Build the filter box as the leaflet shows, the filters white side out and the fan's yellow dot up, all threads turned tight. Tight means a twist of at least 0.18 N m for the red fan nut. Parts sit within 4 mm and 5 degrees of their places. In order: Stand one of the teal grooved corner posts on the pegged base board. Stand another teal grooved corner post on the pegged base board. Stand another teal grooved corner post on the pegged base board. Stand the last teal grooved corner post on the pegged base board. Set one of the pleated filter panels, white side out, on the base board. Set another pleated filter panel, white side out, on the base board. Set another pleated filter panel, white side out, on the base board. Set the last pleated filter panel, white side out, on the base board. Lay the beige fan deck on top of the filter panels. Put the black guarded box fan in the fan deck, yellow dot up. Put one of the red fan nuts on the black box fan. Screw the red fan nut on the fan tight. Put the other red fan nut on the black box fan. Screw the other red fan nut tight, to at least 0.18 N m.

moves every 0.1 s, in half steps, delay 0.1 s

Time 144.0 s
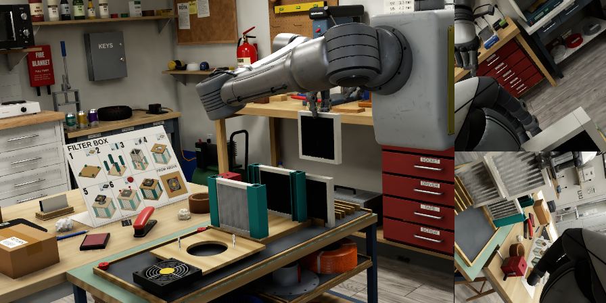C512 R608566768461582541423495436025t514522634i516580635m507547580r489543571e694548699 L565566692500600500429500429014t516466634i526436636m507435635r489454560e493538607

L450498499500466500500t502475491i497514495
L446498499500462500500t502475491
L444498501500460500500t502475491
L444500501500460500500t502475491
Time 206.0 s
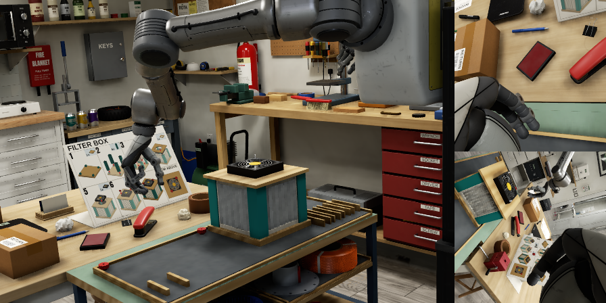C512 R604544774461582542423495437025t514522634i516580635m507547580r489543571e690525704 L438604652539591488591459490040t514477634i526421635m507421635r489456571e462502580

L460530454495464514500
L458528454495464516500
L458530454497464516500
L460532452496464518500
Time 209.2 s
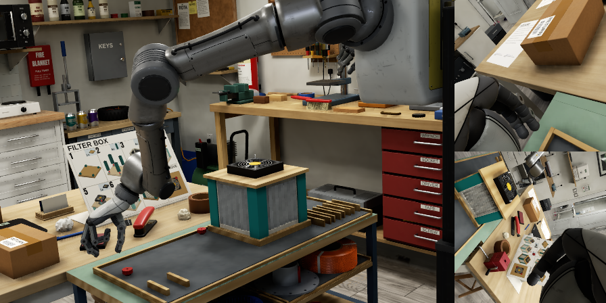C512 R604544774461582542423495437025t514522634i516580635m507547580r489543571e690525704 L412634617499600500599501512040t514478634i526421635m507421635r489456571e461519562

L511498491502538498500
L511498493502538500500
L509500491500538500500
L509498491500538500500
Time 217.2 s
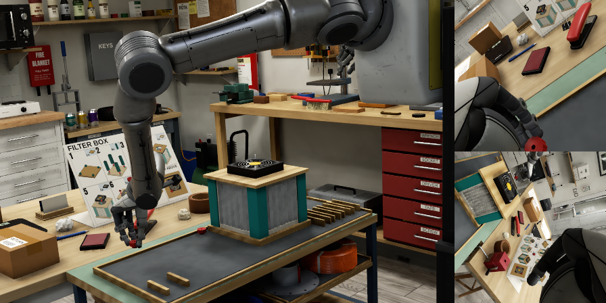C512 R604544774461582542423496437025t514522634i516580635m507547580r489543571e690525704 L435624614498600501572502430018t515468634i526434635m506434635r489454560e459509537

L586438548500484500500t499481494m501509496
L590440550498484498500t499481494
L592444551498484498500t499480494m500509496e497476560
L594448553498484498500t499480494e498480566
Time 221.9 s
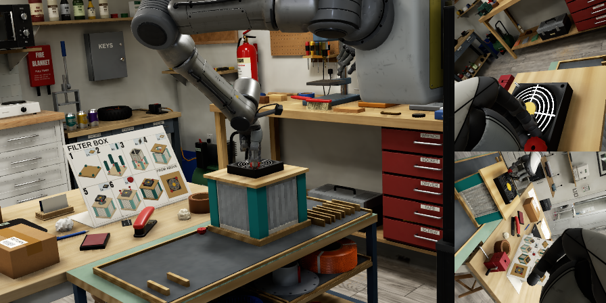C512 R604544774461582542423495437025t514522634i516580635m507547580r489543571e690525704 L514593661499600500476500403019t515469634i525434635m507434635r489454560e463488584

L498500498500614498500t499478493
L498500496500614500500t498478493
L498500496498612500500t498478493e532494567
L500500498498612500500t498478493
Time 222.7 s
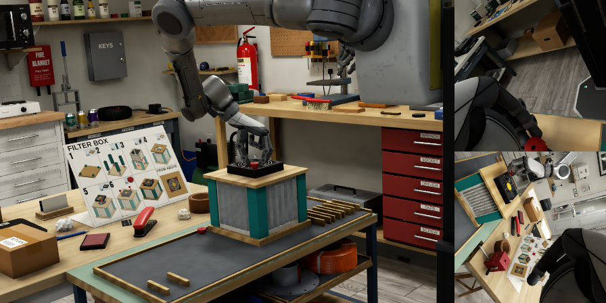C512 R604544774461582542423496437025t514522634i516580635m507547580r489543571e690525704 L514593661501600501404500527019t515469634i525434635m507434635r489454560e476488607

L500500498500614502500t498478493
L500500498500612502500t498478493
L500500498500614502500t498478493
L500500496498614504500t498478493i499511496
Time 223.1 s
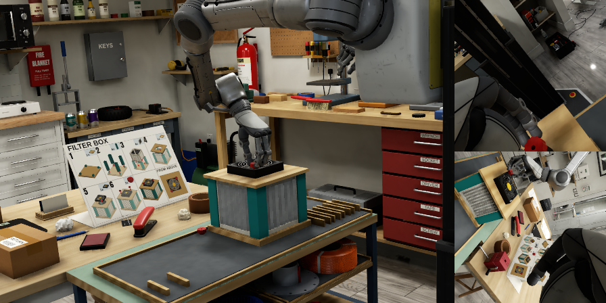C512 R604544774461582542423496437025t514522634i516580635m507547580r489543571e690525704 L514593661501600501452499588019t515469634i525434635m507434635r489454560e489490620

L500500498498614504500t498478493e558496547
L500500498500612502500t498478493
L498500498500612502500t498478493i498510497
L498500496500614502500t498478493
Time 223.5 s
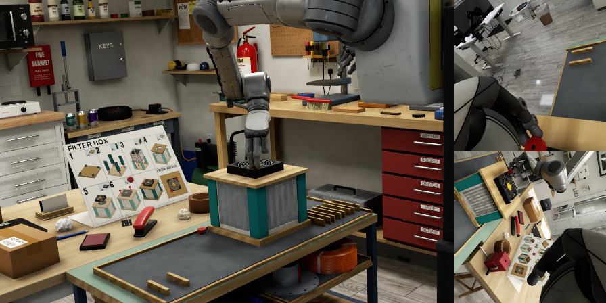C512 R604544774461582542423495437025t514522634i516580635m507547580r489543571e690525704 L514593661501600501529499596018t515469634i526435635m507434635r489454560e499486628

L500500496500614502500t498478493e532470519
L500500498500612502500t498478493
L500500498500604502500t498483495i498508498m500506498
L500500498500568500500t499495499i499503499m500502499
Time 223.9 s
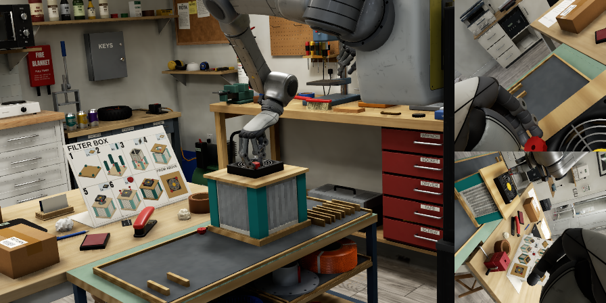C512 R604544774461582542423495437025t514522634i516580635m507547580r489543571e690525704 L514593661500600500584500554019t515469634i526434635m507434635r489454560e503479630

L500500496500528500500t500501500i500500499m500499500
Li500500499
Lt500501500i500499500
Lm500499500
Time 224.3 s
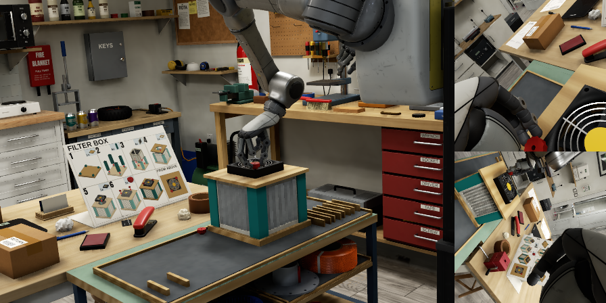C512 R604544775461582542423495437025t514522634i516580635m507547580r489543571e690525704 L514593661500600500594500535022t515471634i526433635m507433635r489454560e505475631

Lt500502500i500497500m500497500
Lt499505499i500493500m500491500r500501503
Lr500501506
L500498498t500501500m500496500r500501506
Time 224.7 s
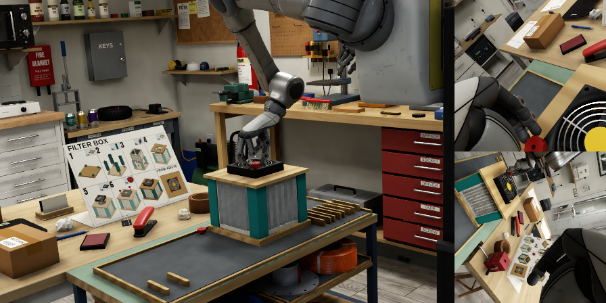C512 R604544774461582542423495437025t514522634i516580635m507547580r489543571e690525704 L514593661500600500593500535033t514475634i526427635m507425635r489455563e505475631

L500498498500492500500r500501506
L500498498500454500500r500501505
L500500498500414500500t500499500r500501504
L500500498500392500500
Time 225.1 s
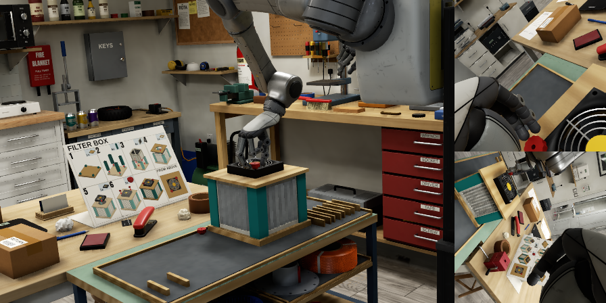C512 R604544774461582542423495437025t514522634i516580635m507547580r489543571e690525704 L514593661500600500578500562033t514474634i526425635m507425635r489456570e503480630

L498500498500388500500
L498500498502388498500
L500500498502388498500
L500500496502388498500
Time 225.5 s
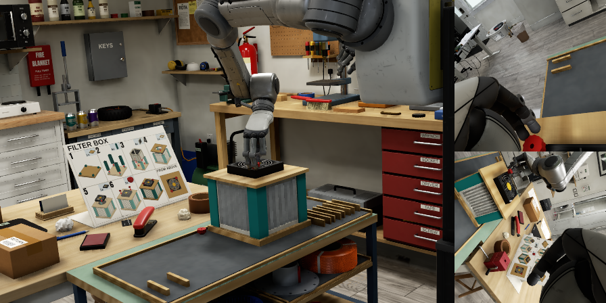C512 R604544775461582542423495437025t514522634i516580635m507547580r489543571e690525704 L514594661500600500510500600033t514474634i526425635m507425635r489456571e495491626

L498498496500388498500e451536459
L496498496500388498500
L498498498502388500500
L498500496502388500500
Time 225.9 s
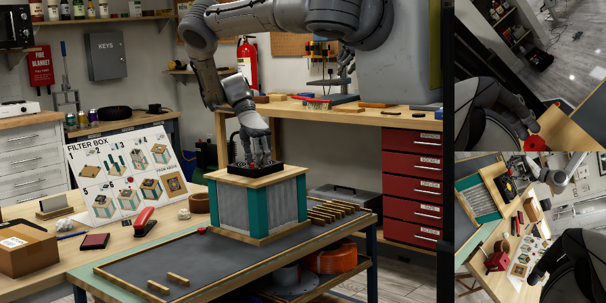C512 R604544774461582542423495437025t514522634i516580635m507547580r489543571e690525704 L514594661499600500436500577033t514474634i526425635m507425635r489456571e484496615

L499498494502388498500
L499498494502388498500
L501498494502386498500
L500498496502386498500e450488413
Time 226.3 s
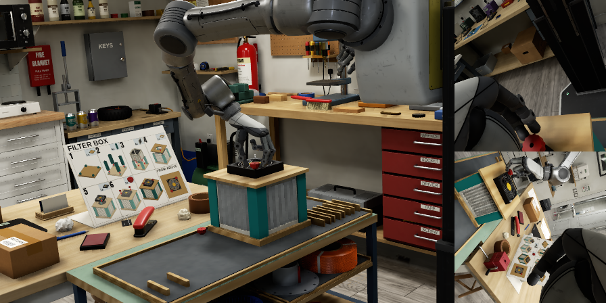C512 R604544774461582542423495437025t514522634i516580635m507547580r489543571e690525704 L514594661499600499400499507033t514474634i526425635m507425635r489456571e470496598

L500498496504388498500
L500498496504388500500
L502496496502388500500
L504496496502388498500
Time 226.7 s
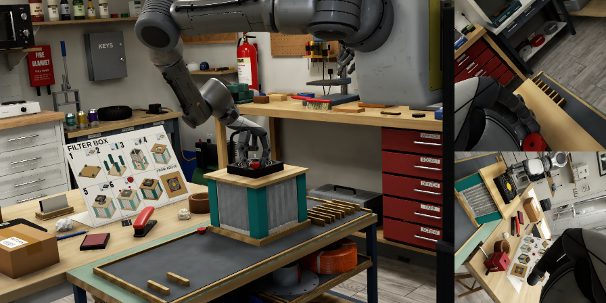C512 R604544774461582542423495437025t514522634i516580635m507547580r489543571e690525704 L514594661500600499426499433033t514474634i526425635m507425635r489456571e464489586

L504496498504390500500
L502496496504390500500e526454545
L502496498504388500500e519492538
L499498494502388502500e505548516
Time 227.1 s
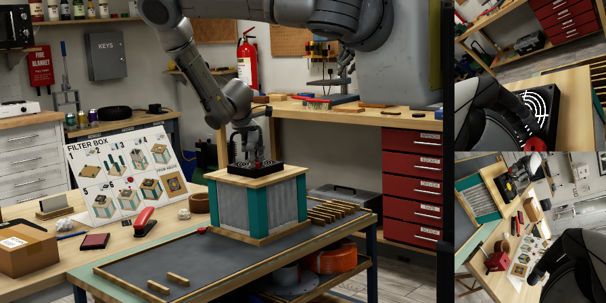C512 R604544775461582542423495437025t514522634i516580635m507547580r489543571e690525704 L514593662502600501495501400033t514474634i526425635m507425635r489456571e468481592

L499500490498388504500e499578514
L499502488498388504500e517578538
L503498492500388504500t500498500i500501500m500502500e536560564
L504498496500388504500t501495500i500504500m500505500e546548572
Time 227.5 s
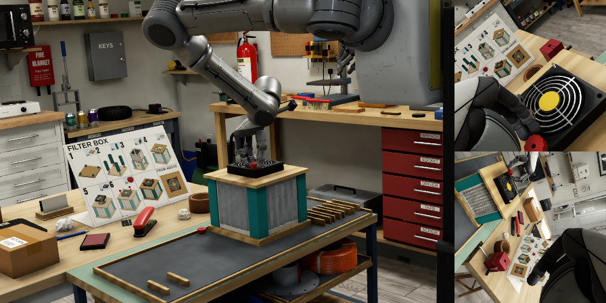C512 R604544774461582542423496437025t514522634i516580635m507547580r489543571e690525704 L514594661502600500569499427032t515474634i526426635m507425635r489456571e470495598

L504496498500396504500i500504500
L504498496498434504500t501496500i500505500m500505500
L502494496500474504500t500499500i500505500m500505500
Lt500501500i500505500m499500500
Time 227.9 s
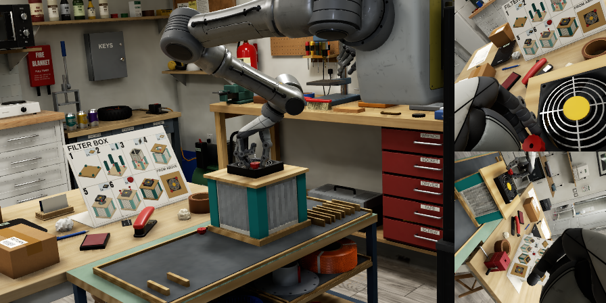C512 R604544775461582541423495437025t514522634i516580635m507547580r489543571e690525704 L514594661500600500595500469023t515470634i526431635m507430636r489456571e476501606

Li500502500
L500498496t501491498i499502499m500504498r500500499
Lt501485496i498506498m500508497r500500497
L500498498500524500500t501490498i499505499m500505499e495488493
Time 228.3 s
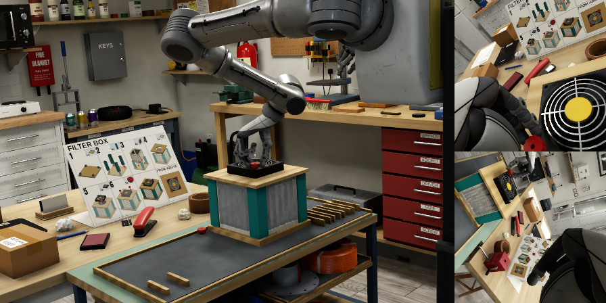C512 R604544774461582542423495437025t514522634i516580635m507547580r489543571e690525704 L514594661500600500595500469021t515469634i526432635m507432635r489456570e476501606

L500498498500566498500t501489497i499506498m500505498r500500497
L498498498500598498500t501487497i499507498m500506498r500500497e463458448
L498498496500608498500t501485496i499508497m500507497r500500497e459456440
L500498498502608498500t501483495i499508497m500508497r500500497e462456436
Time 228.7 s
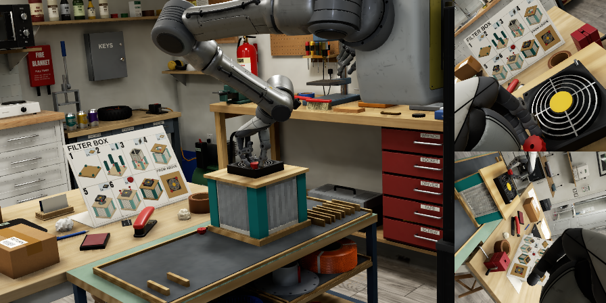C512 R604544774461582542423495437025t514522634i516580635m507547580r489543571e690525704 L514594661500600499562500422020t515469634i526433635m507433635r489456566e470494598

L500498498502606498500t501481494i498509497m500509497r500499497
L500498498500606498500t501479494i498509497r500499497e477470448
L500498498500606498500t501480494r500499497
L500498498500604498500t501480493r500499498
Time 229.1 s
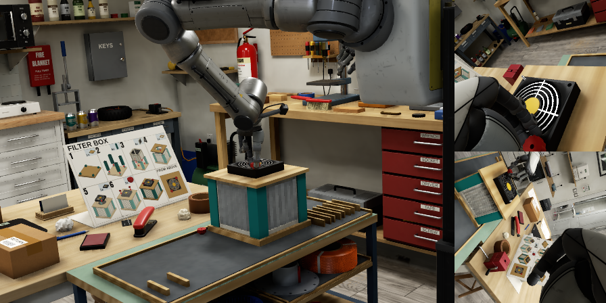C512 R604544774461582542423495437025t514522634i516580635m507547580r489543571e690525704 L514594661500600499492499400019t515469634i526433635m507433635r489455562e465487587

L500498498500604498500t501480493
L500498498500608496500t501480493r500499499
L500498498500612496500t501480494e513512531
L500498498500614498500t501480494
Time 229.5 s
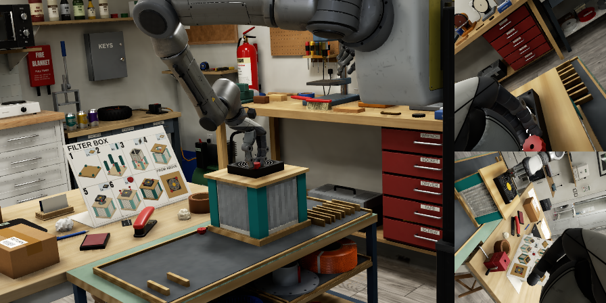C512 R604544774461582542423496437025t514522634i516580635m507547580r489543571e690525704 L515594661500600500425500434019t515469634i526433635m507433635r489454560e466486589

L500498498498616500500t501480494
L502498498498616500500t501480494
L502498498498616498500t501480494
L500498498498616498500t501480494m499509496
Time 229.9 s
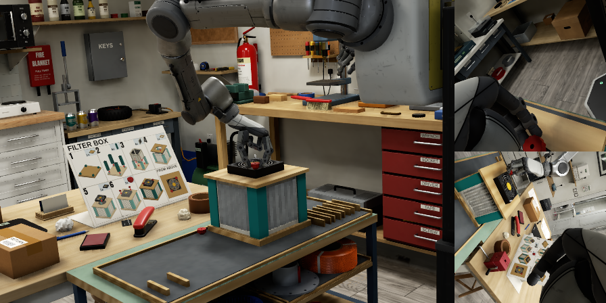C512 R604544775461582542423496437025t514522634i516580635m507547580r489543571e690525704 L514594661500600500400500510019t515469634i526433635m507433635r489454560e474489603

L500498498498616500500t501480494
L502498498500616502500t501480494
L502498498500616502500t500480494e572516575
L502498496500616502500t500480494
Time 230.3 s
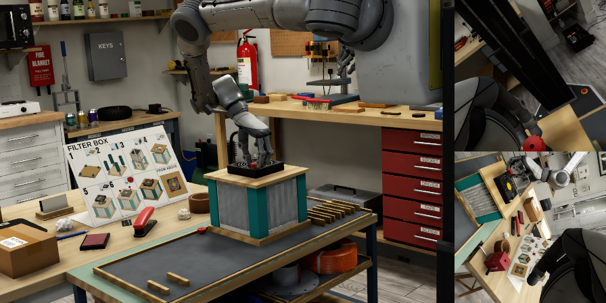C512 R604544775461582542423496437025t514522634i516580635m507547580r489543571e690525704 L514594661500600500439500580019t515468634i526433635m506433635r489454560e487491619

L502498496498616502500t500480494
L502496498498616502500t500480494
L502498498498616502500t500480494
L500498496500616500500t500480494e545472530
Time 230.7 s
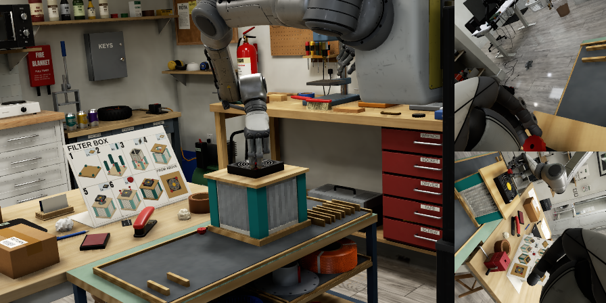C512 R604544775461582542423495437025t514522634i516580635m507547580r489543571e690525704 L514594661500600500517500599019t515468634i526433635m506433634r489454560e499487628

L500496496500616500500t500480494
L500498496500616500500t500480494e519472510
L500498496500616502500t500480494e510472503
L500498498500592502500t500490498i499504499m500504499
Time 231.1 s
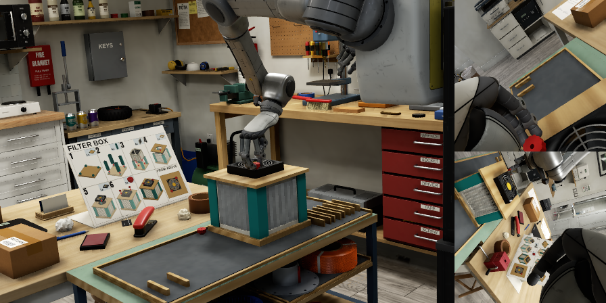C512 R604544774461582542423495437025t514522634i516580635m507547580r489543571e690525704 L514594660500600500584500555019t515469634i526433635m506433634r489454560e503480630

L502498498500548500500t500500499i500500501m500501500
L502498498500514500500t500500499i500499500m500499500
Lt500501500
Li500499499m500499499
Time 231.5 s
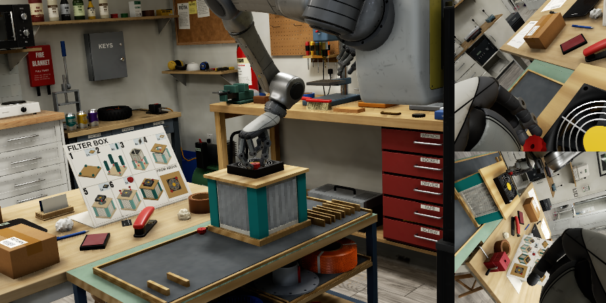C512 R604544774461582542423495437025t514522634i516580635m507547580r489543571e690525704 L514594661500600500593500536023t515471634i526431635m506432635r489454560e503477630

Lt500501500
Lt499504500i500495500m500495500
Li500496500
Lt500502500m500496500r500501501
Li500498500m500498500r500502505
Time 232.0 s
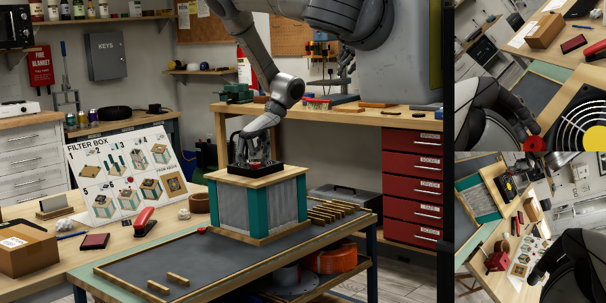C512 R604544774461582542423495437025t514522634i516580635m507547580r489543571e690525704 L514594661500600500593501536031t515474634i526427635m506427635r489454560e504477630

L500498498502476500500r500503507
L500498498502432500500m501499501r500502507
L500498498500398500500r500500506
L500498498500386498500
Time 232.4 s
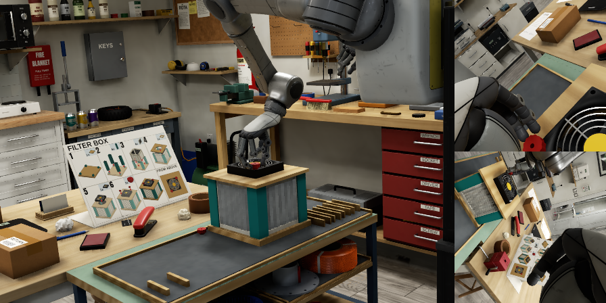C512 R604544774461582542423495437025t514522634i516580635m507547580r489543571e690525704 L514594661499600500578500562033t515474634i526425635m507425635r489457568e501483630

L500498498500386498500r500500502
L500498498500386498500
L498498496500386500500
L498498496500386500500e455538462
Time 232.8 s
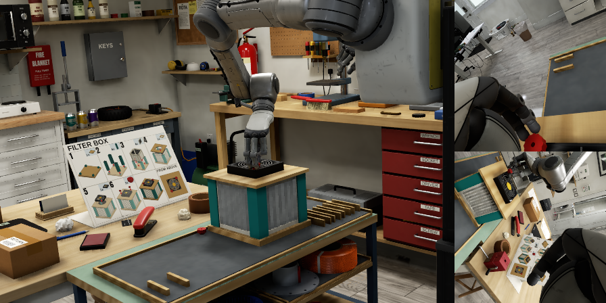C512 R604544775461582542423495437025t514522634i516580635m507547580r489543571e690525704 L515593661500600499508501600033t515474634i526425635m507425635r489457571e493494624

L498500496502384500500
L498500496502384500500
L498500496502384498500
L498498496502386498500
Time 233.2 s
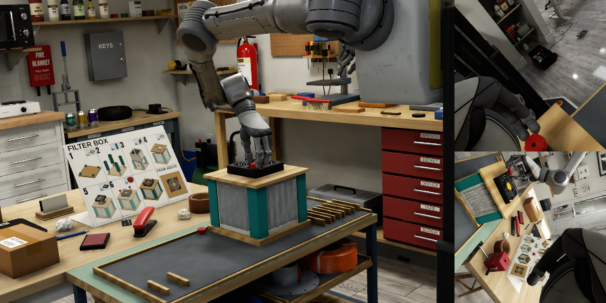C512 R604544774461582542423495437025t514522634i516580635m507547580r489543571e690525704 L514594661499600499432500574033t515474634i526425635m507425635r489457571e481498612

L499498494502384498500
L501498494502384500500e440494410
L501498494502384500500
L502498496502386500500
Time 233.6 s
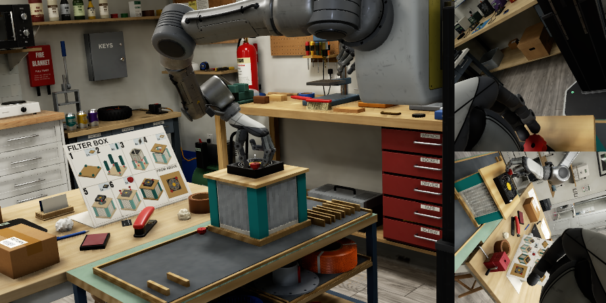C512 R604544774461582542423495437025t514522634i516580635m507547580r489543571e690525704 L514594661499600498400499501033t515474634i526425635m507425635r489457571e468496594

L502498496504386498500
L502496496504388500500
L502496496504394500500
L504496496504400500500
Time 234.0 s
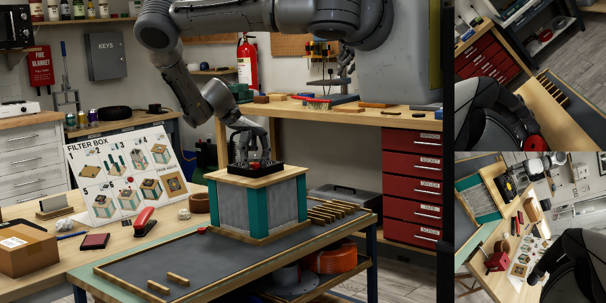C512 R604544774461582542423495437025t514522634i516580635m507547580r489543571e690525704 L514594661500600498430499428033t515474634i526425635m507425635r489457571e465487587

L504496496502402500500
L502496498502404500500e535456557
L500496498502404502500e519498536
L499500494502402504500e499546512
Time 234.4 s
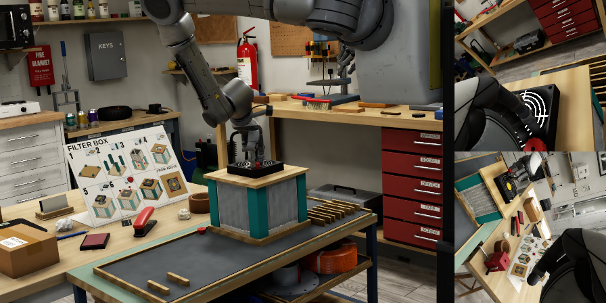C512 R604544775461582542423495437025t514522634i516580635m507547580r489543571e690525704 L515593662502600500492500400033t514474634i526425635m507425635r489457571e470478596

L499500490500398504500e501572514
L501502490498396504500e516560540
L503500494498394504500t500497501i500502501m500504500e536546564
L504498496500394504500t501496501i500503501m500505500e544540570
